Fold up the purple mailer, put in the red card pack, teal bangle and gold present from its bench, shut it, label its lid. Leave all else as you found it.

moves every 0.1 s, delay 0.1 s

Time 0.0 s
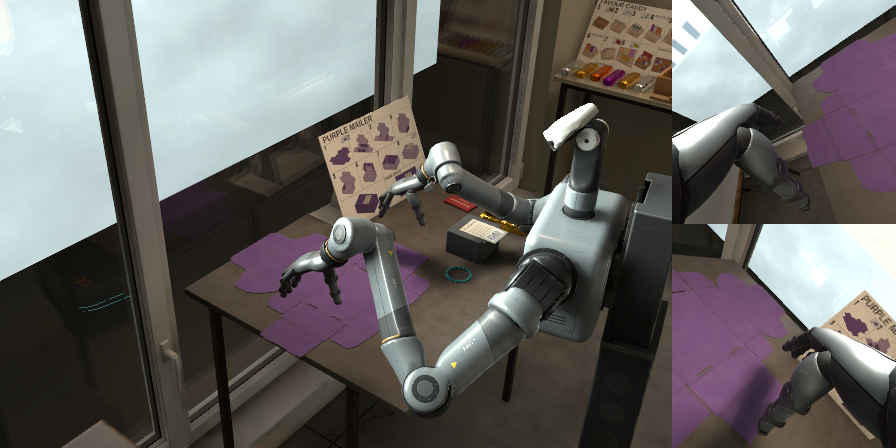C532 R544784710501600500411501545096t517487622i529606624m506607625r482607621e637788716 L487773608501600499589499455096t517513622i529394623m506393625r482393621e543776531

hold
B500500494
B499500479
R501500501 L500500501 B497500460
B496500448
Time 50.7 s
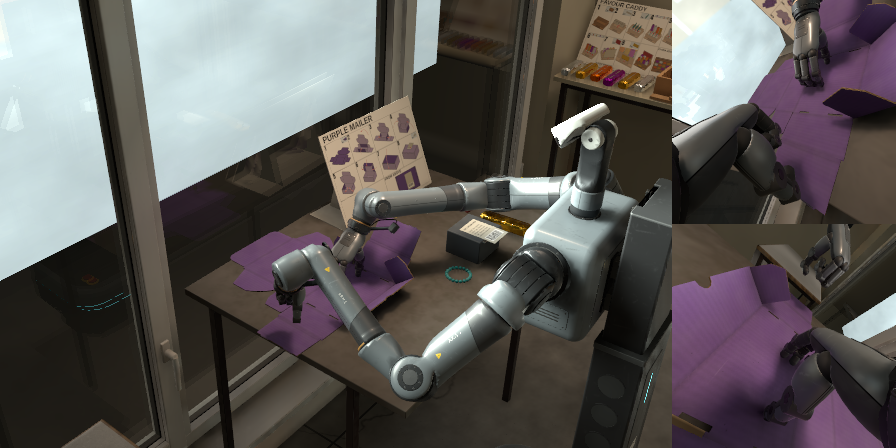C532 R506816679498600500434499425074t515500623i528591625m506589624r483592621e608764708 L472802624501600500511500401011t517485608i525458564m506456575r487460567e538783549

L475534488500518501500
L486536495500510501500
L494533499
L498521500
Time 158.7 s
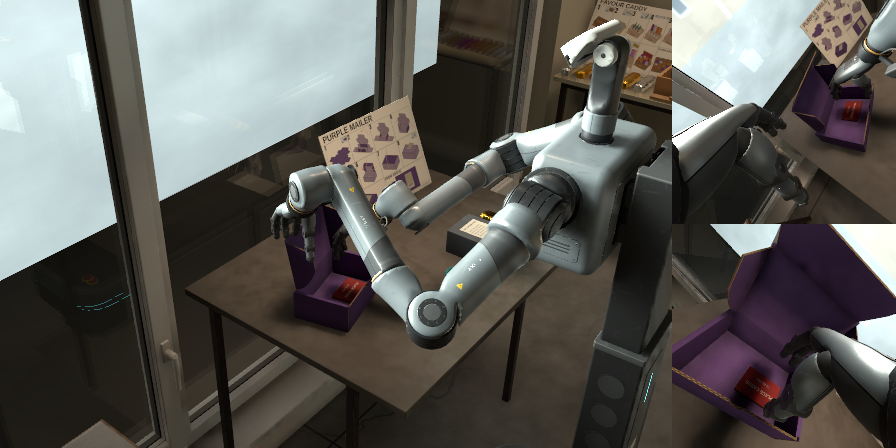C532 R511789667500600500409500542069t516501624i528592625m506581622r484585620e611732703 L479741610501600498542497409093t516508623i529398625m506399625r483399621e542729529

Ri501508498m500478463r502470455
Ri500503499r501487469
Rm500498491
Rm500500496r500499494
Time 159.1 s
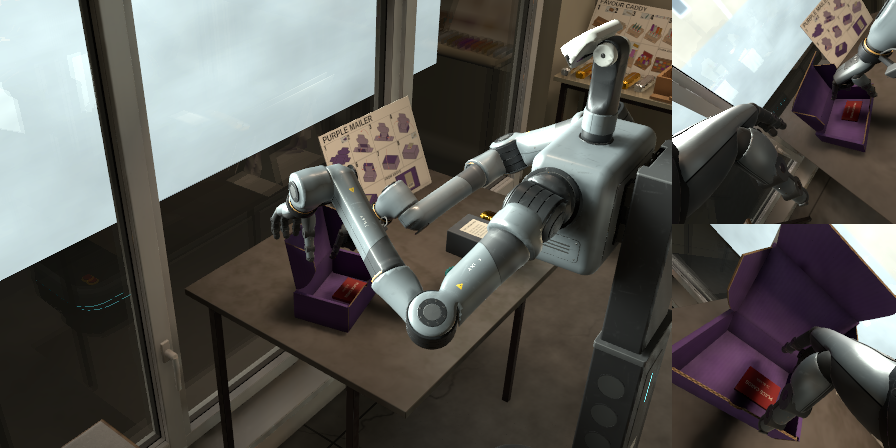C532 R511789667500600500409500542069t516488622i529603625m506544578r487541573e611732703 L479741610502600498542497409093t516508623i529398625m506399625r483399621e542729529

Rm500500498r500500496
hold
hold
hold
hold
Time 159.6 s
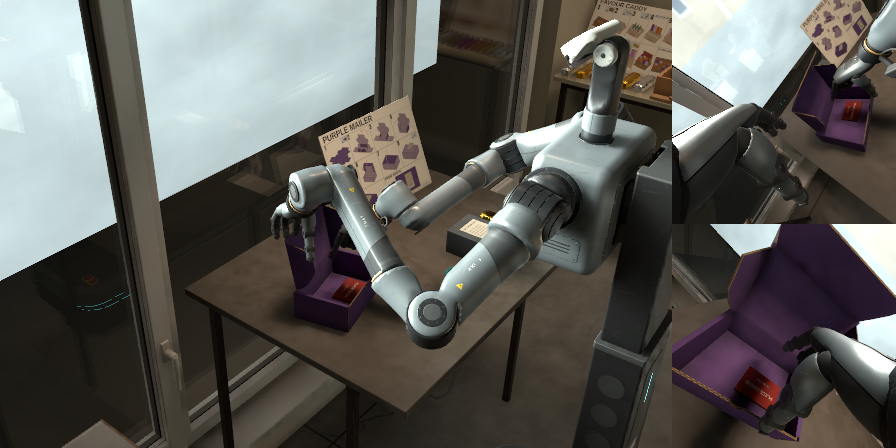C532 R510789667500600500409500542071t516488622i529605624m506544575r487540567e611732703 L479741610502600498542497409093t516508623i529398625m506399625r483399621e542729529

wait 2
R515497497500501500500t501507502i500498501
R533495494t500513502i499493502
R551493492500501500500t500516499i499489501e529506521
R562492492500502499500t500513495i499488500e536505523
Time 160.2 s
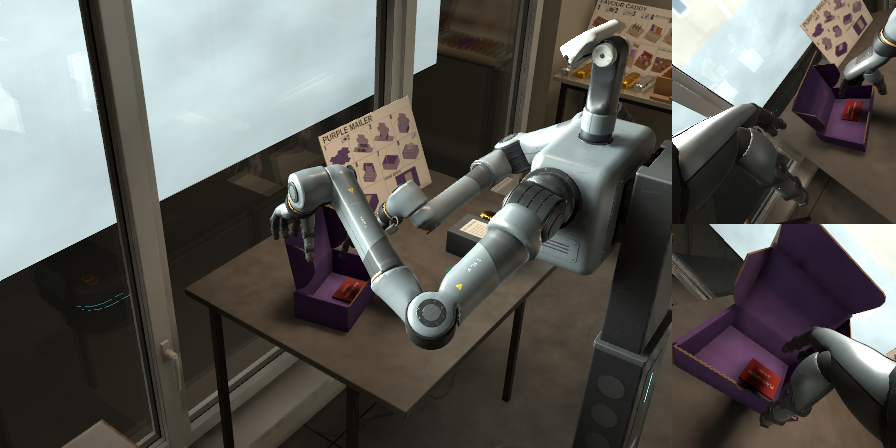C532 R519788665500600500410500543059t517497624i529601625m506544575r487540567e615733706 L479741610502600498542497409093t516508623i529398625m506399625r483399621e542729529

R564495497500502499500t500511489i499490497e540505521 L501499501
R562500504500502499500t500512486i499489491e544504520
R559507513500502499500t500511489i499487484e549501520
R556512522500502499500t500510494i499489487e553496519 L500500499
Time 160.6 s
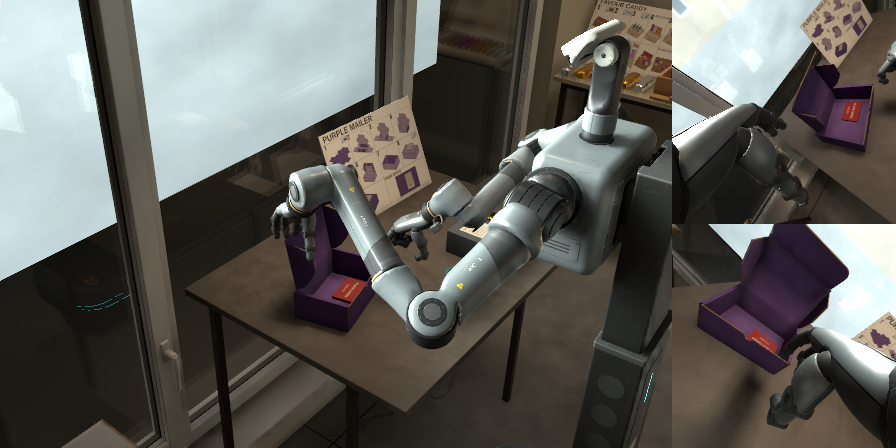C532 R546786665499600500411500546034t517514611i527583619m506544575r487540567e632735716 L480741610502600498542497409093t516508623i529398625m506399625r483399621e542729529

R553517530500503499500t500509498i499491493e556491517
R552521534500503499500t500505500i499490499e557486514
R550523534501503499500i499495500e556483510
R549524531501503500500i499495500e553481506
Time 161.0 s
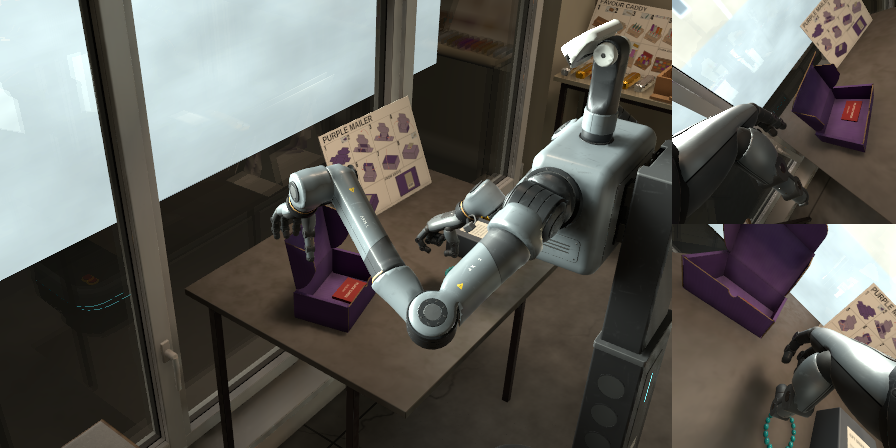C532 R569794678500600500413500549018t517523608i526570609m506544575r487540567e656732723 L480741610502600498542497409093t516508623i529398625m506399625r483399621e542729529

R546519521500503500500
R542514511t500501500
R531509504500502499500t500499499r500500499
R520505501t501503498i500495498m500500499r500500498
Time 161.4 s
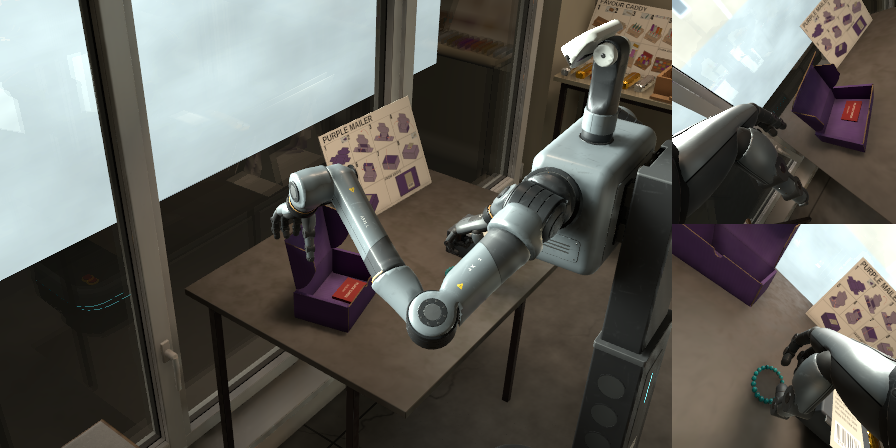C532 R588801686500600500415500552015t517524608i526567609m506544575r487540567e677724724 L480741610502600498542497409093t516508623i529398625m506399625r483399621e542729529

R509502501t500501500i500500499m500499500r500500499
Rt500502500i500498499m500500499
Ri500502501m500500501r500500501
hold
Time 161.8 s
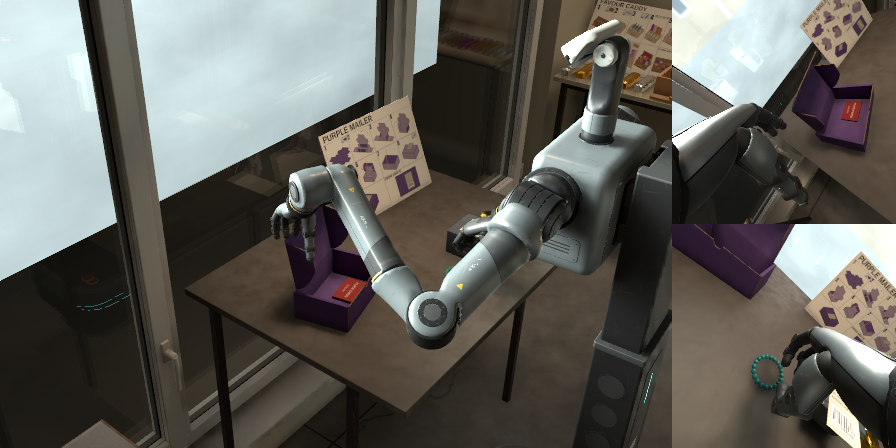C532 R591802686500600500415500553012t517526607i526565608m506544574r487540566e681723724 L479741610502600498542497409093t516508623i529398625m506399625r483399621e542729529

hold
hold
R499513499
R499527498
R500532499e494516494 L500500501
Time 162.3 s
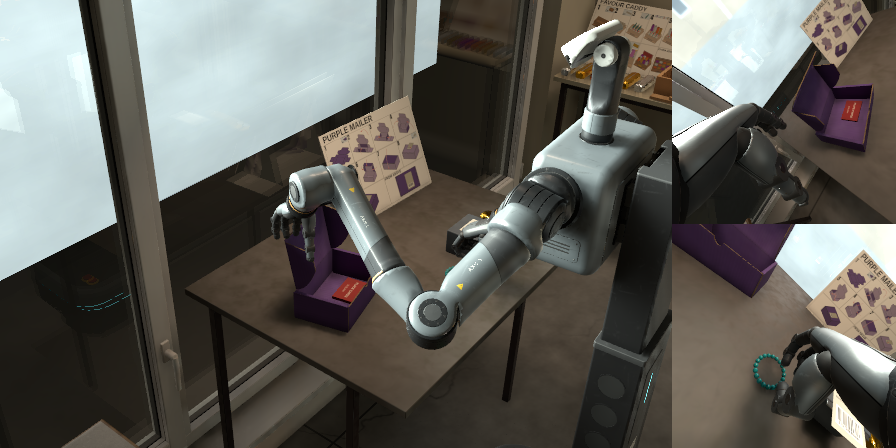C532 R591805686500600500415500553013t517526607i526566609m506544575r487540567e680724723 L480741610501600498542497409093t516508623i529398625m506399625r483399621e542729529

R500531500e494513495
R500525500
R501520500
R500514500 L500500499
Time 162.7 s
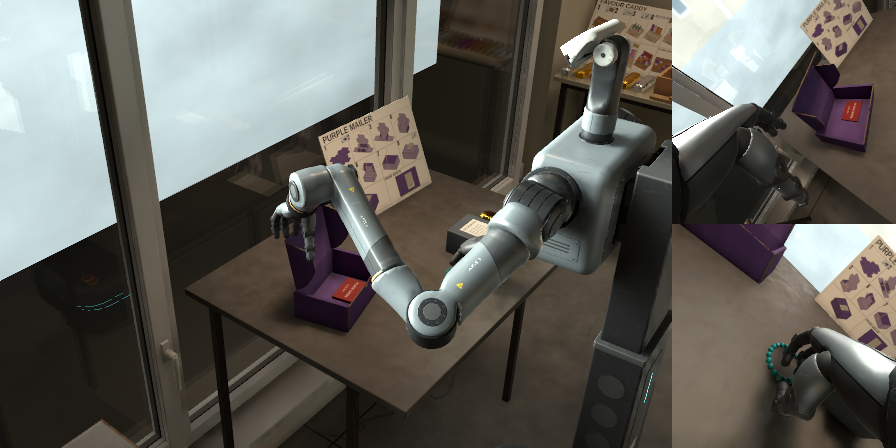C532 R591817686500600500415500553013t517526607i526566609m506544575r487540567e678730721 L480741610501600498542497409093t516508623i529398625m506399625r483399621e542729529

R500510500
R500505499
Rt500500501
Ri500501501
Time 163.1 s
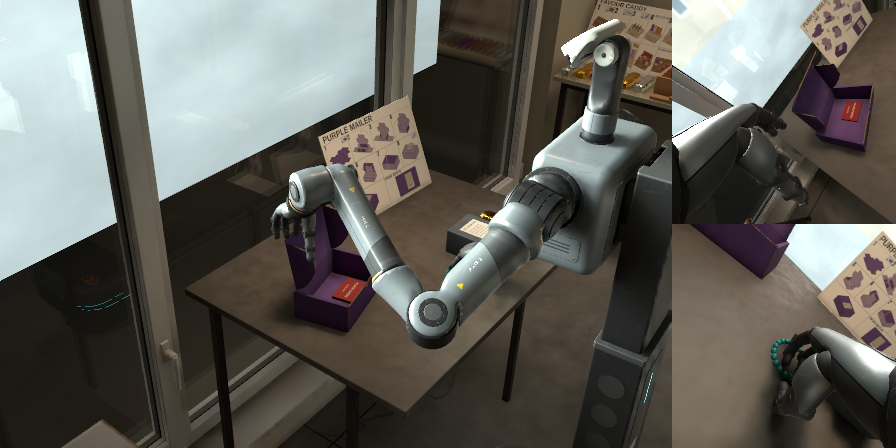C532 R590820686500600500415500553012t517527607i526566608m506544575r487540567e678732720 L480741610501600498542497409093t516508623i529398625m506399625r483399621e542729529

hold
Rt501502501i500498501
R501502500t500504501i499496501
R501501500
Rt500503500i499495500
Rt500502500i499495500
R501501501t500502500i499495500
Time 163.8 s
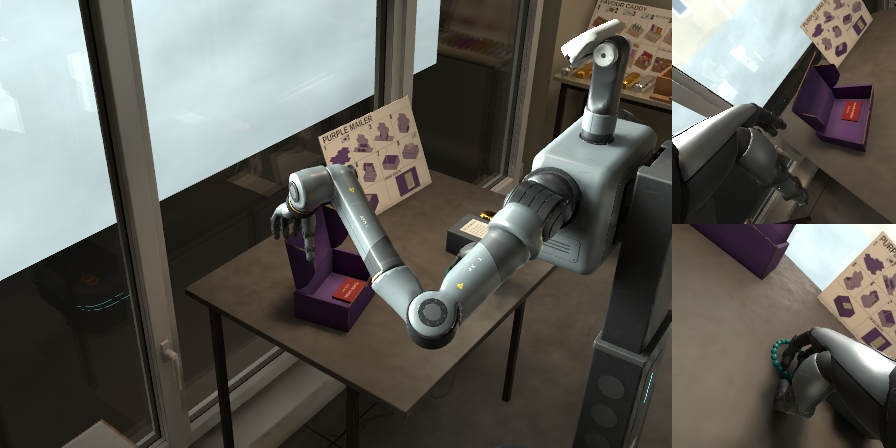C532 R590820685500600500415500553006t517530607i525562609m506544575r487540567e678732720 L479741610502600498542497409093t516508623i529398625m506399625r483399621e542729529

Rt500502500i499495500
Rt500503500i499495500
Rt500503500i499495500 L500500501
Rt500500499i500499499m500500499
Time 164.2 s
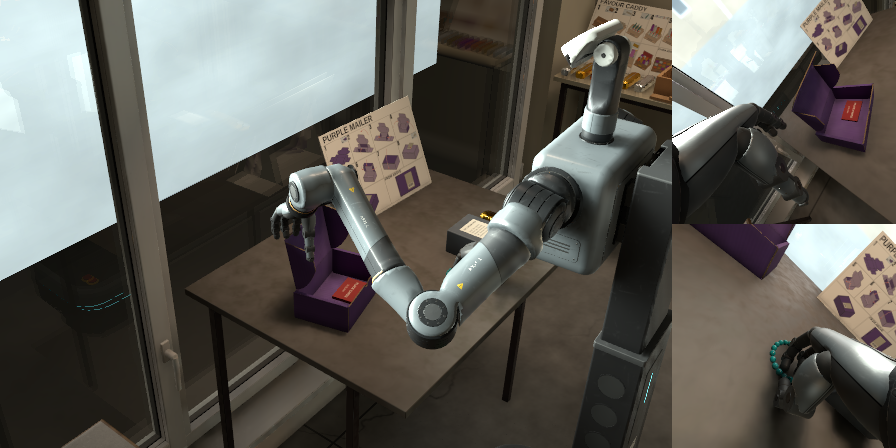C532 R590820686500600500415500553001t517532607i525556609m506544575r487540567e678732720 L480741610501600498542497409093t516508623i529398625m506399625r483399621e542729529

Rt501502499i500498498m500500497r500500498
Rt501503498r500500497
Rt501505499i500496499m500500497
Ri500496499m500500497r500500497
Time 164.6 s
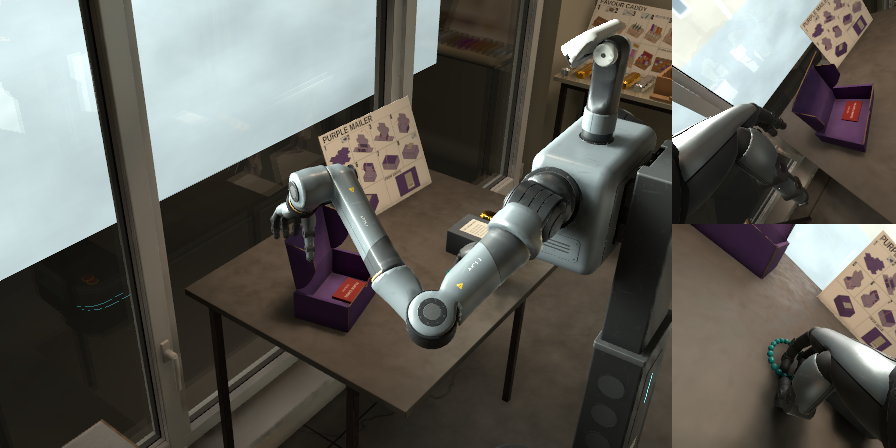C532 R590820686500600500415500553000t517533607i525555608m506544573r487540565e678732720 L479741610502600498542497409093t516508623i529398625m506399625r483399621e542729529

Rm500500497r500500497
Rt501504499i500496498m500500497r500500497
Ri500495498m500500497r500500497
R500500500m500500497r500500497
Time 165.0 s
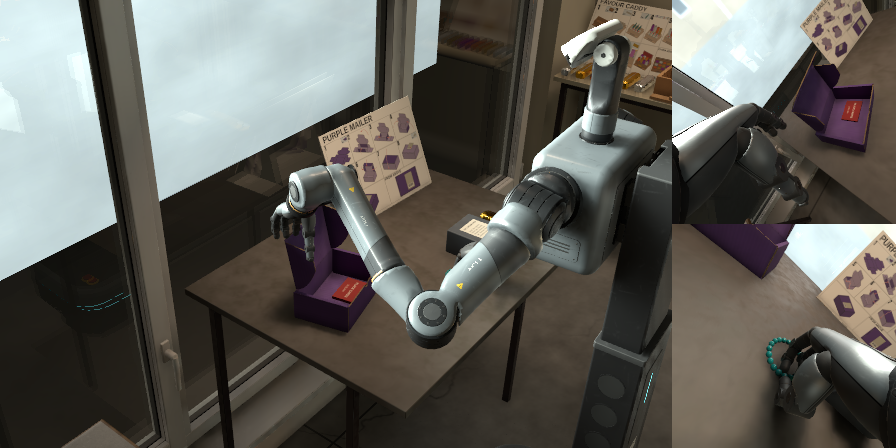C532 R590820686500600500415500553000t517534607i525554609m506544569r487540561e678732720 L479741610501600498542497409093t516508623i529398625m506399625r483399621e542729529

R500496500
R500492500m500500497r500501498 L500500499
R500486500
R499481499
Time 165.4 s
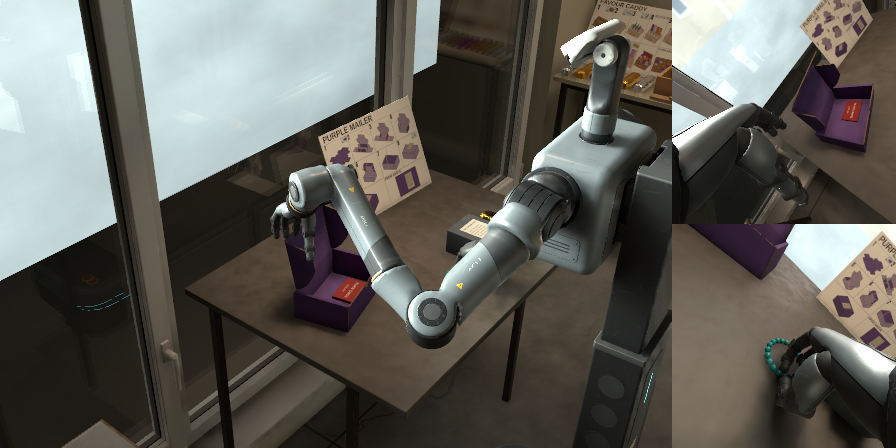C532 R591819686501600500415500553000t517534607i525553609m506544566r487540558e678732720 L479741610502600498542497409093t516508623i529398625m506399625r483399621e542729529

R495469498m500501498r500501499
R487459495500499500500e494488509
R471464489500497500500e477499507
R455476483500496500500r500501499e460513503
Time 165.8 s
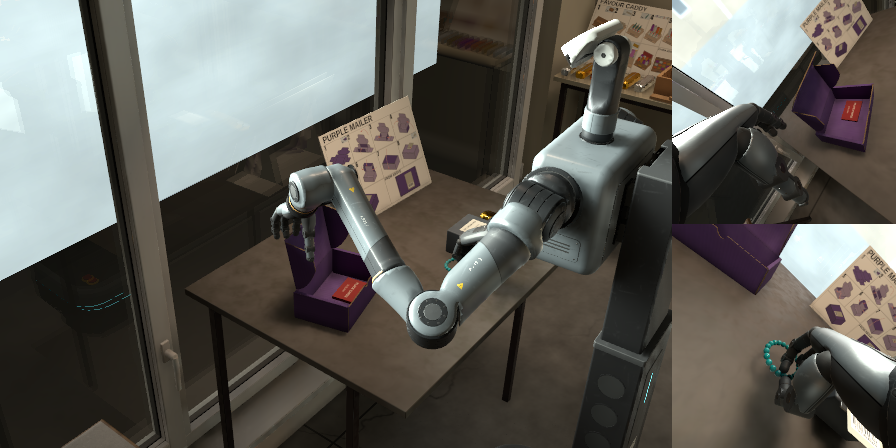C532 R588806685500600500415500552000t517534607i525553609m506545563r487542557e678727723 L480741610501600498542497409093t516508623i529398625m506399625r483399621e542729529

R445483479500496500500e448520498
R442484477500495500500e444518494
R442482476500495500500e443513491 L500500500
R443481475500495500500e444508488
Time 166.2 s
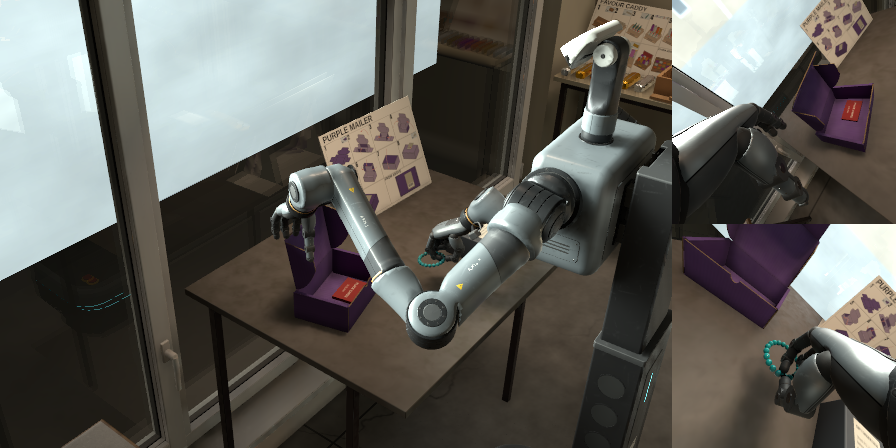C532 R567798676500600500412500547000t517534607i525553609m506545563r486543556e658734722 L479741610502600498542497409093t516508623i529398625m506399625r483399621e542729529

R445482475500494501500e446504486
R447482475500494501500e449500484
R448484476500494501500e451497481 L500500501
R447487476500494501500e453495478
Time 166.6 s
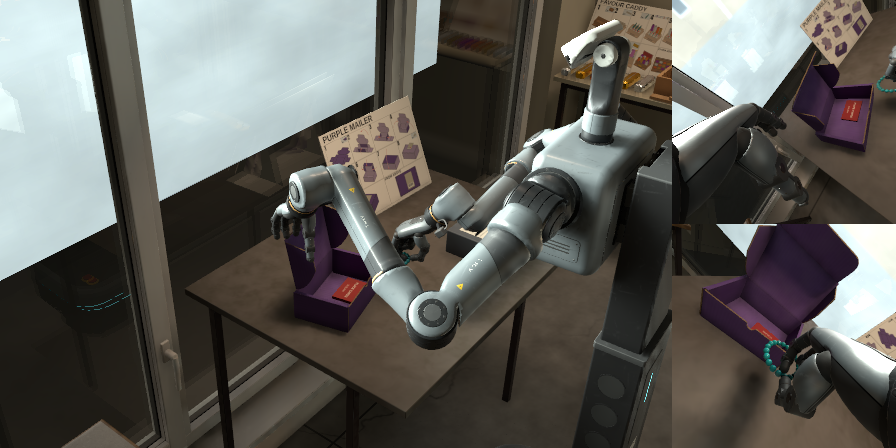C532 R543790666500600500408500539000t517534607i525553609m506545563r486543556e634736716 L480741610501600498542497409093t516508623i529398625m506399625r483399621e542729529

R444491475500494501500e453494473
R443495475500494501500e454492469 L500500499
R449499478500494501500
R458502483500495501500
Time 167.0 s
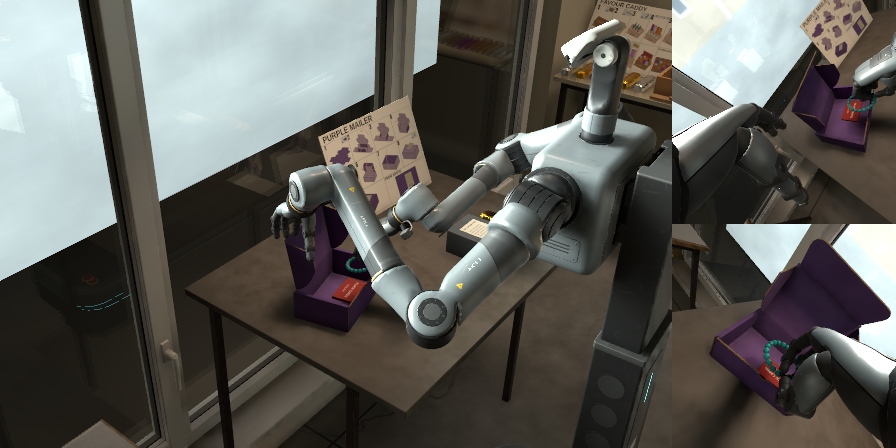C532 R519786655501600500405501531000t517534607i525553609m506545563r486543556e613733704 L479741610501600498542497409093t516508623i529398625m506399625r483399621e542729529

R471503490
R483502495500499502500
R493501499 L502499501
L501499501
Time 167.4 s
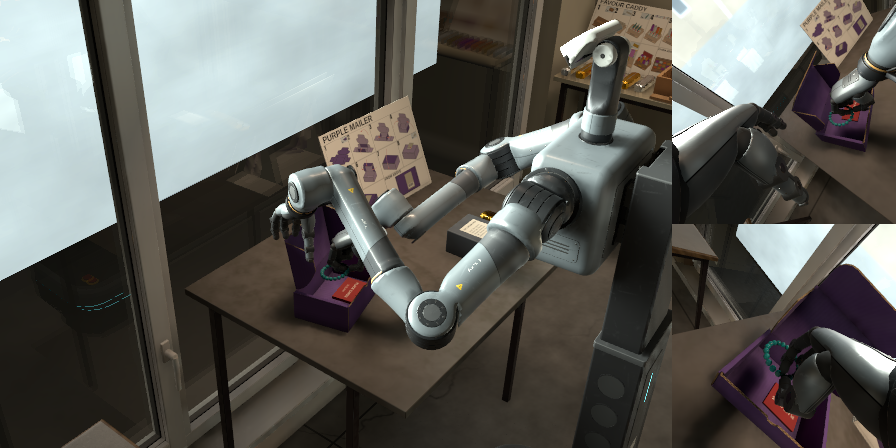C532 R505787649501600501403500526000t517534607i525553609m506545563r486543556e604731695 L479741610502600498542497409093t516508623i529398625m506399625r483399621e542729529

hold
hold
R495512503499499500500
R491524505
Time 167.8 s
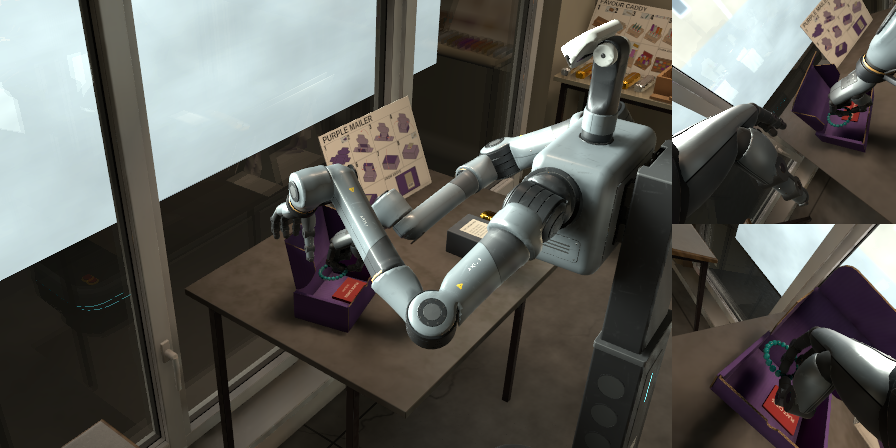C532 R505787649500600501403499526000t517534607i525553609m506545563r486543556e604731694 L479741610502600498542497409093t516508623i529398625m506399625r483399621e542729529

R490529506
R491529506e496504488
R494530505
R496530503
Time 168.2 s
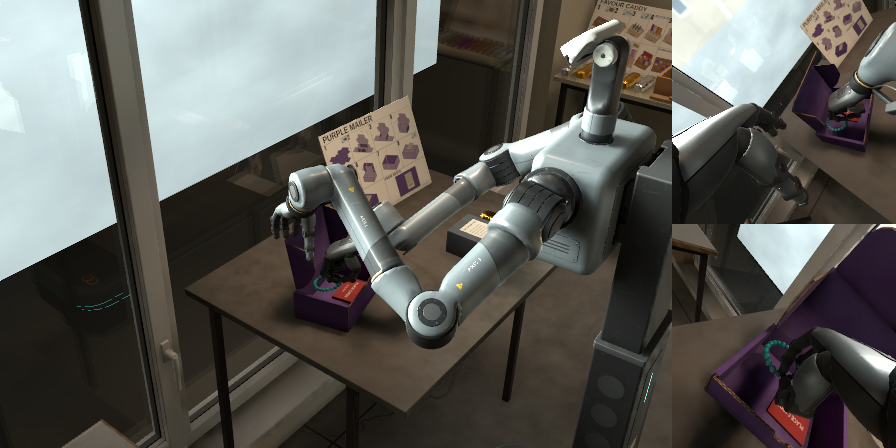C532 R501799651500600500403500525000t517534607i525553609m506545563r486543556e602733690 L479741610501600498542497409093t516508623i529398625m506399625r483399621e542729529

R499532502
R500531501
R500526500
R500520500
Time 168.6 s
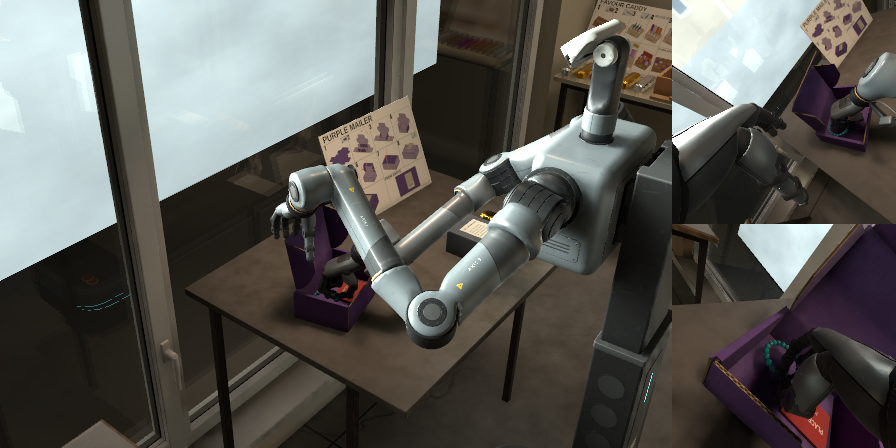C532 R500812652500600500403500525000t517534607i525553609m506545563r486543556e602737683 L479741610501600498542497409093t516508623i529398625m506399625r483399621e542729529

R501514500e498501493
R501509500e497498497
R500504501e498498499
hold
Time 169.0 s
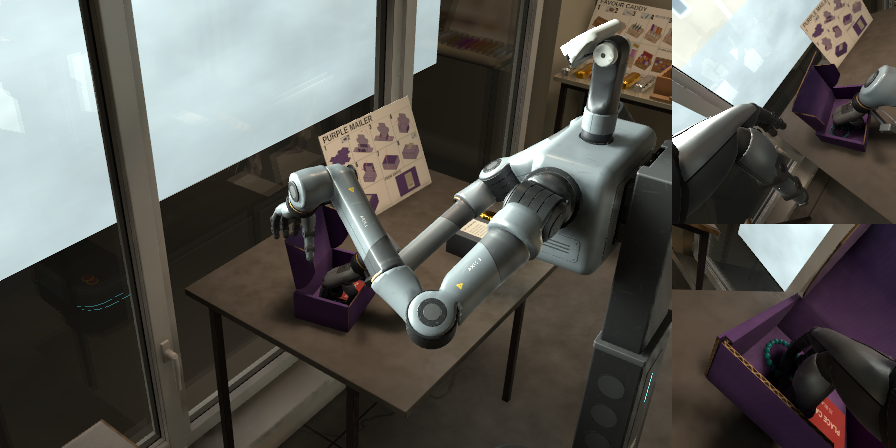C532 R500819652500600500403500525000t517534607i525553609m506545563r486543556e602738679 L479741610501600498542497409093t516508623i529398625m506399625r483399621e542729529

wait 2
Rt501502499i500498498
Rt500499500i500499500
Ri500501500
Rt500498500i500502500
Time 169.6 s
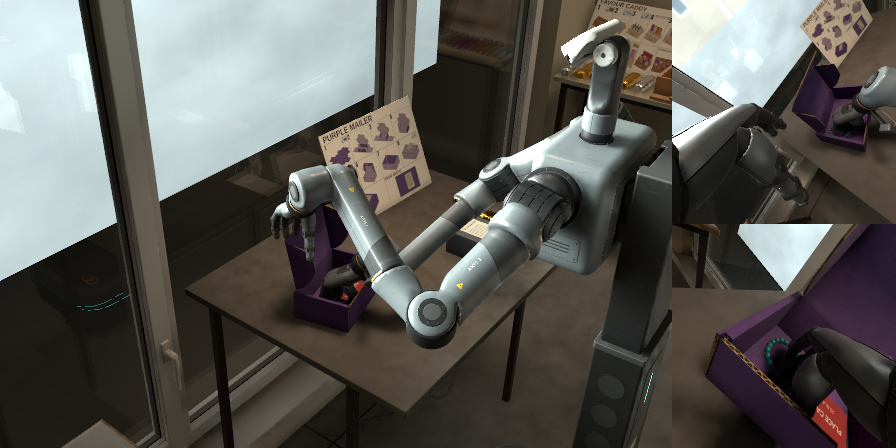C532 R500820652500600500403500525000t517533607i525554609m506545563r486543556e602738679 L479741610502600498542497409093t516508623i529398625m506399625r483399621e542729529

Rt500498500i500503500
Rt500497500i500503500
Rt500493500i501510500m500499505r500499504
Rt501495501m500500506r500498506
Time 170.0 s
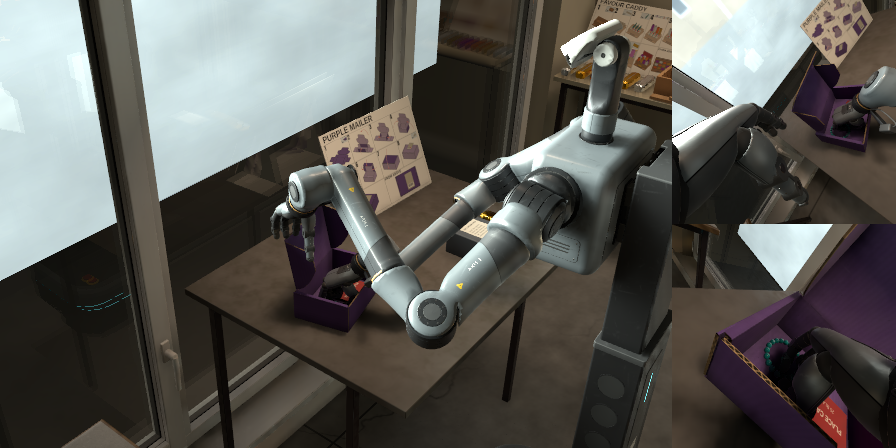C532 R500820652500600500403500525003t517531607i525557609m506545563r486543556e602738679 L479741610502600498542497409093t516508623i529398625m506399625r483399621e542729529

Rt501498500m500500506r500497507
Rm500500506r500499506
R500496499m500500505r500500504
R500489499m500499504r500501503
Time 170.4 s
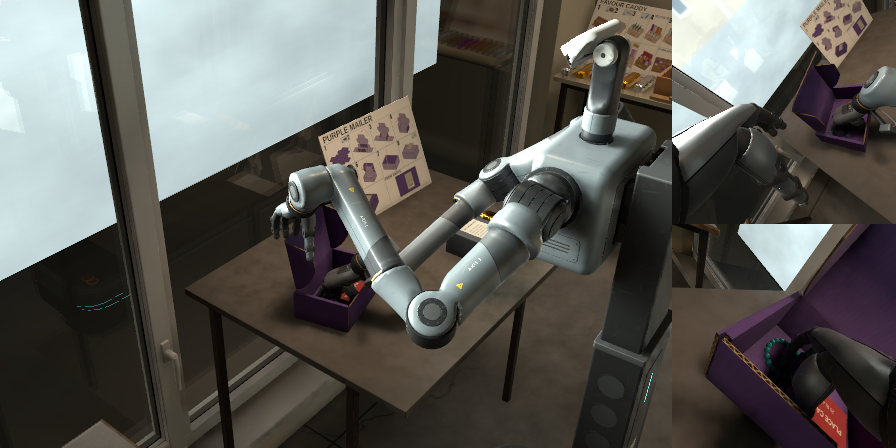C532 R500820652500600500403500525012t517527608i526565609m506544570r487540564e602738679 L479741610502600498542497409093t516508623i529398625m506399625r483399621e542729529

R501475500
R502457500r500500501
R506445499m500500501e501482531
R512442498500500499500e503480532
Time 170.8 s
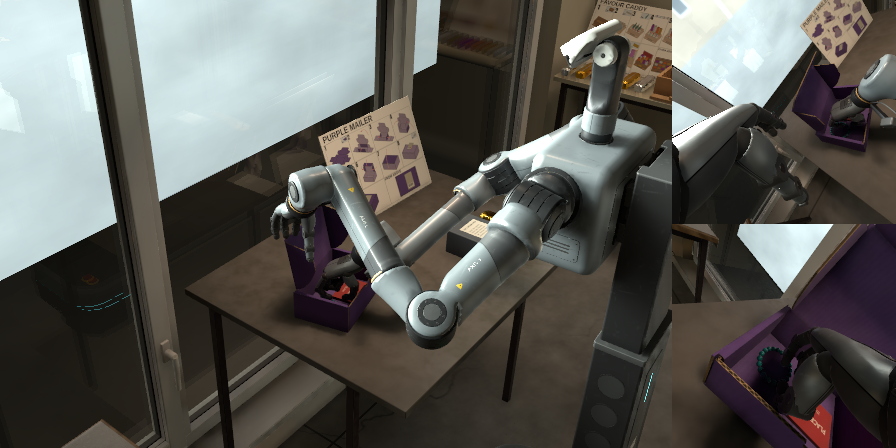C532 R500809652499600500403499525011t517527607i526566609m506543574r487541567e602735686 L479741610502600498542497409093t516508623i529398625m506399625r483399621e542729529

R523451504
R537467516
R548480528
R553486534e543495544
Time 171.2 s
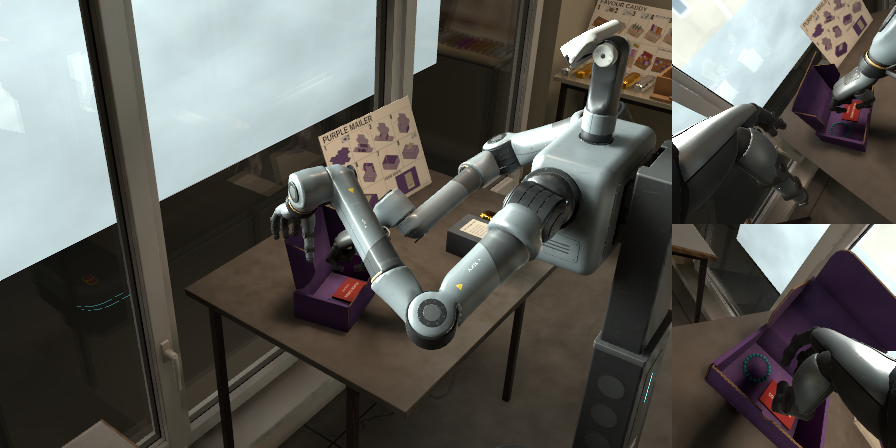C532 R509788654499600500403499525011t517527607i526566609m506544575r487540567e608730701 L479741610502600498542497409093t516508623i529398625m506399625r483399621e542729529

R554490535500501499500e547492541
R554492535500502499500
R553493536500503498500
R552495536500505498500 L500500499
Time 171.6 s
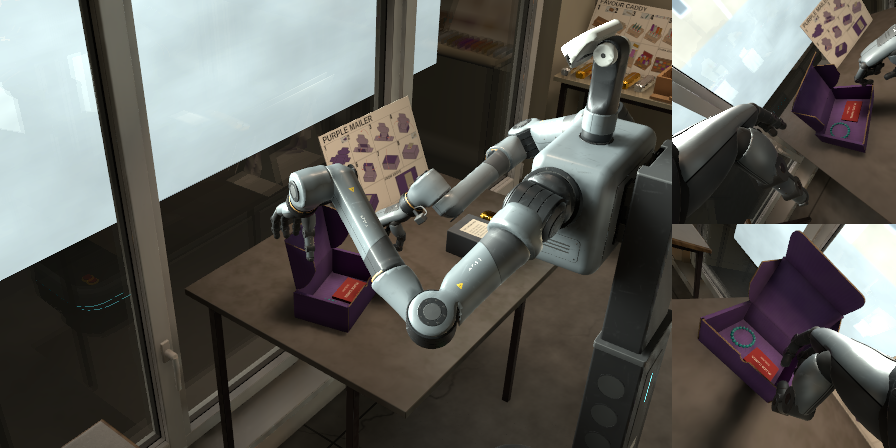C532 R532783669499600500404499527011t517527607i526566609m506544575r487540567e628728719 L480741610502600498542497409093t516508623i529398625m506399625r483399621e542729529

R552497538500508499500e555486520
R552498539499513499500e555484516
R551499540499518499500e551485509
R550501540500524499500e549488504
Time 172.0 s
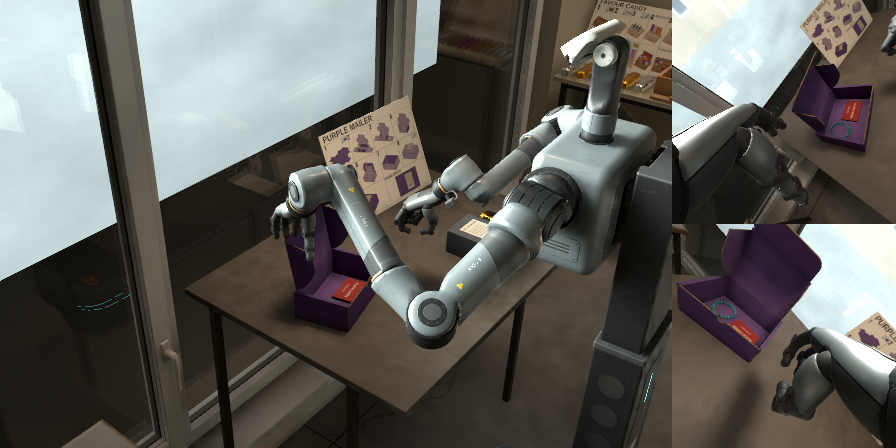C532 R554781685499600500408500538011t517527607i526566609m506544575r487540567e652722728 L479741610502600498542497409093t516508623i529398625m506399625r483399621e542729529

R550503541500528499500e545486501
R550504542500530499500e541484499
R549506543500531499500e537483497
R548507544500532499500e533482496
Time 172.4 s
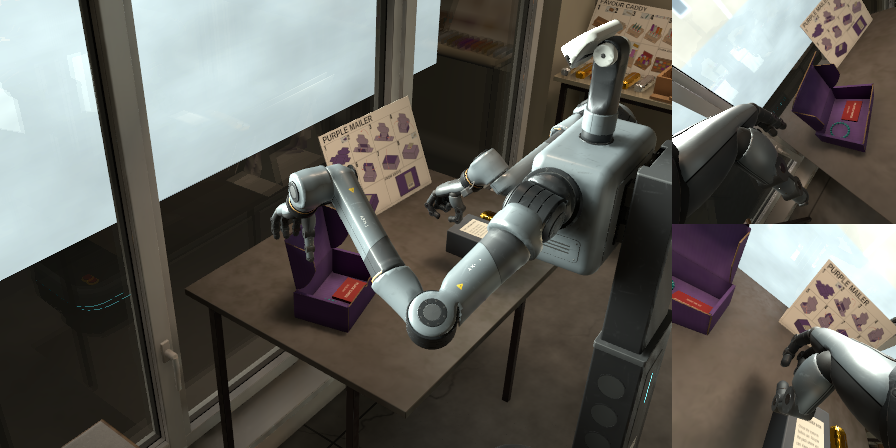C532 R575781703500600499429500570011t517527607i526566609m506544575r487540567e672716729 L479741610502600498542497409093t516508623i529398625m506399625r483399621e542729529

R548509545501533500500e529482495
R547510545501533500500e524481495
R546512545500534499500
R546513544500534499500
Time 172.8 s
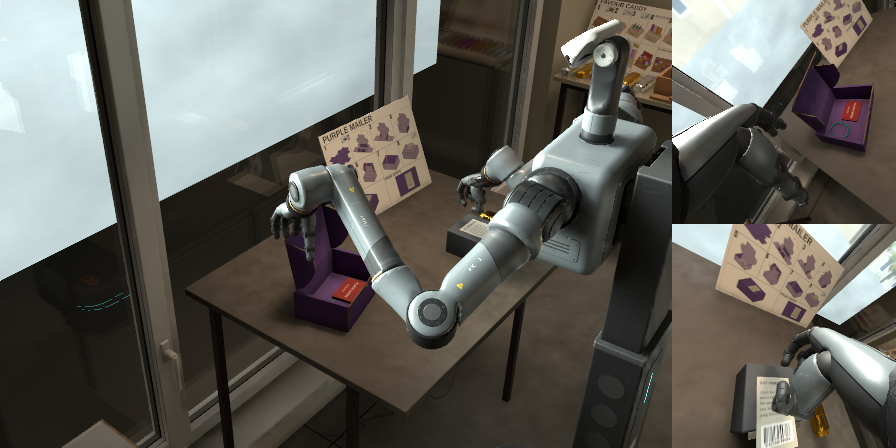C532 R595784721499600500469500595011t517527607i526566609m506544575r487540567e685708727 L480741610502600498542497409093t516508623i529398625m506399625r483399621e542729529

R545514544500534500500
R543514544500535500500
R539514539500532499500
R533513533500528499500
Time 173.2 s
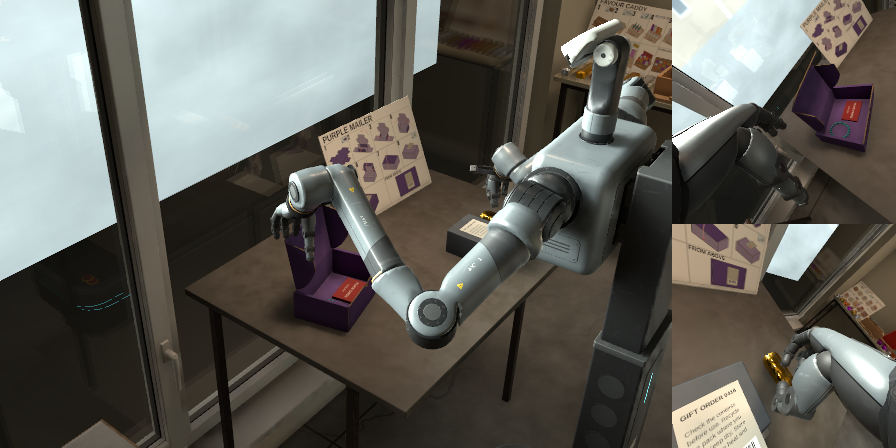C532 R614790740499600499519501598011t517527607i526566609m506544575r487540567e691702725 L480741610502600498542497409093t516508623i529398625m506399625r483399621e542729529

R525510525501522499500
R516506517501514500500
R509504509500507500500e498499501
R504501504500503500500e499497501
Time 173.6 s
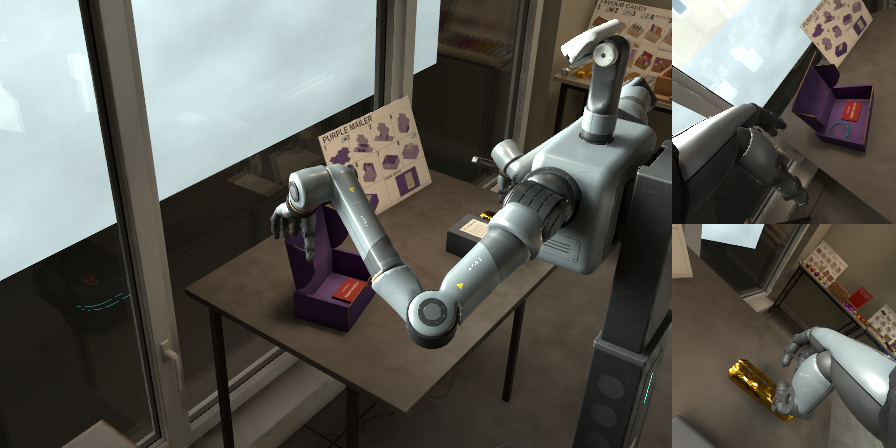C532 R625795752500600500550500587011t517527607i526566609m506544575r487540567e692703724 L479741610502600498542497409093t516508623i529398625m506399625r483399621e542729529

Re498499501
hold
R500500500
Rt500499501i500501502m500500501
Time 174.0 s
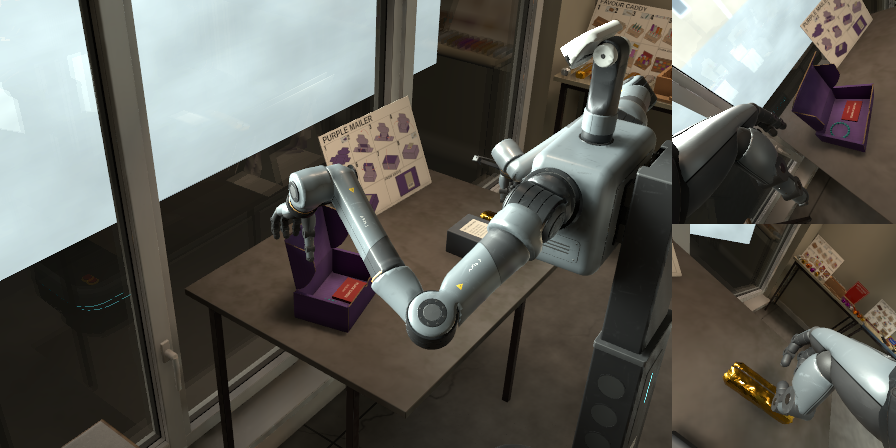C532 R626795753500600500552500585011t517527607i526566609m506544575r487540567e691702725 L479741610502600498542497409093t516508623i529398625m506399625r483399621e542729529

Rt499493508i501509510m500501511r500499505
Rt499480515i502524516m500515534r500501524
Rt500468514i503533512m500537545r499527549
Rt501471507i502527504m500558536r496555548
Rt501480500m500543516r495563527
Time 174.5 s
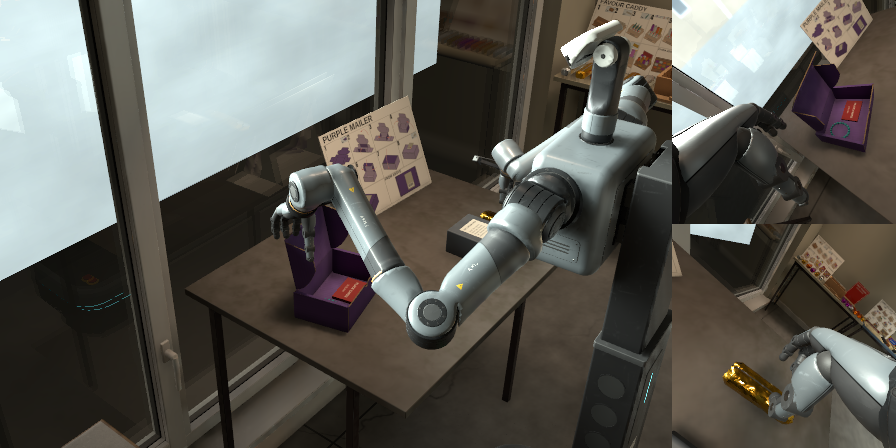C532 R626795753500600500552500585049t516508623i528590626m506557609r487542594e691702725 L479741610501600498542497409093t516508623i529398625m506399625r483399621e542729529

Rt500491498i501506498m500525501r497536507
Rm500512499r498517498
Rt500498499r499507498
Rt500503501i500499501m500497500r500502498
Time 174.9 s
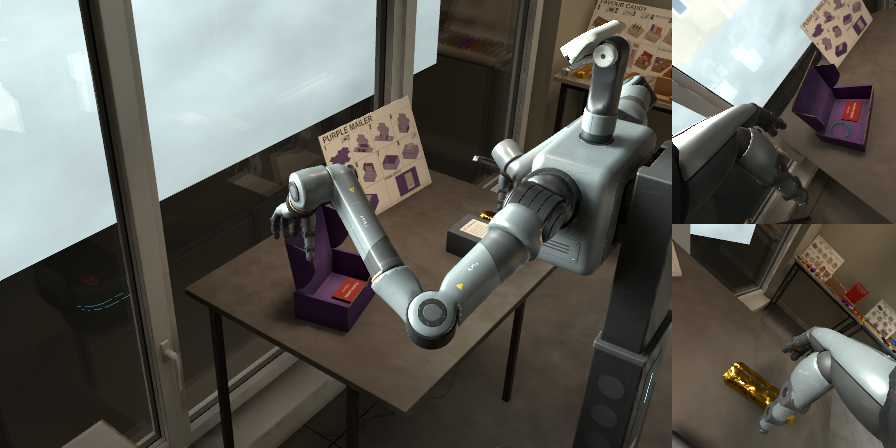C532 R626795753500600500552500585096t517488622i529604624m506603625r483601623e691702725 L479741610501600498542497409093t516508623i529398625m506399625r483399621e542729529

R501504500500501500500t500508502i499493501m500489500r501494499
R501509500500502499500t500514502i499488501m500489500r501488500
R501512500500503499500t500514501i499488500m500488500r501487500
R501513500500503500500i499492500m500495500r501494500
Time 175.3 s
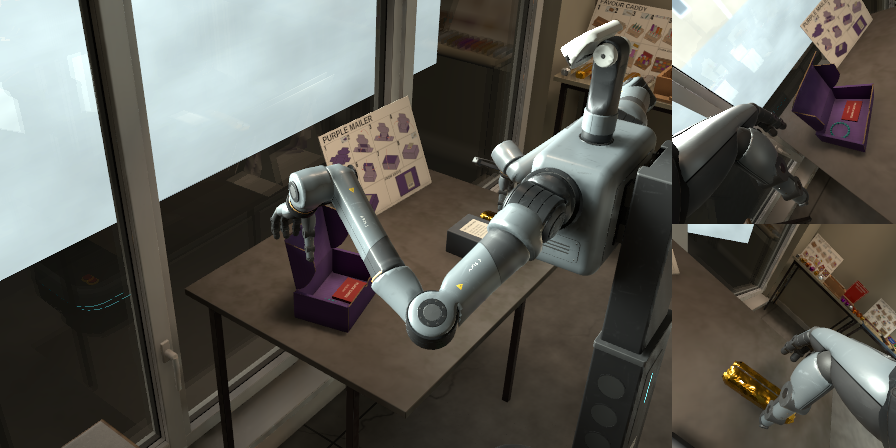C532 R626797753500600500553500585084t517496624i528597625m506596625r483598621e691704725 L479741610501600498542497409093t516508623i529398625m506399625r483399621e542729529

R501514500500503500500t500501499i500497499m500495499r500495500
R501515501501503500500i500501500m500500499
R501516500t500507500i500496500m500497500
R501516500500502500500t500502500i500499500m500499501
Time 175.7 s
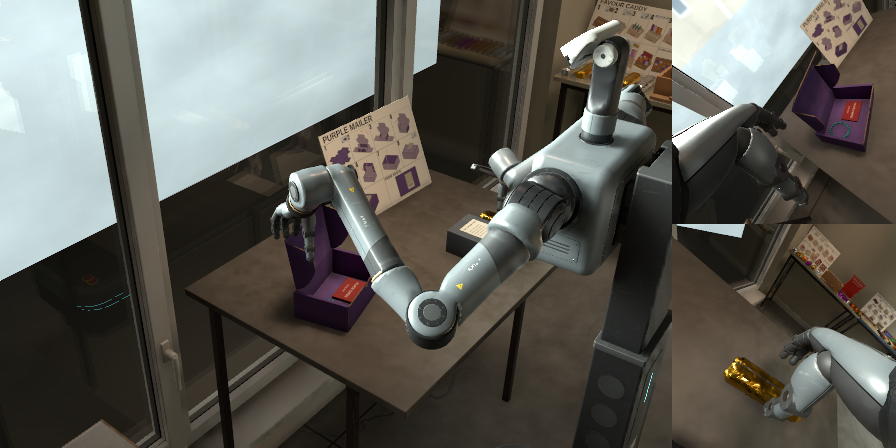C532 R626803753501600500557500582070t517503624i527589625m506590624r484589621e689709725 L479741610501600498542497409093t516508623i529398625m506399625r483399621e542729529

R500517500t500507500i500496500m500497500
R500519500t500498500i500501500m500499500
R500516500m500501500
R500511500m500501500
